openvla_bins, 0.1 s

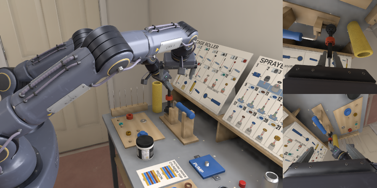R 142 -75 897, 2 52 85, -100 3 0, 110. L 144 -35 1137, 53 61 59, -50 -34 80, 22. Base. Camera 1424, -3 -92 -40

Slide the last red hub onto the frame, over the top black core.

128 128 128 128 128 128 255 116 126 122 128 128 128 51 128 128 128
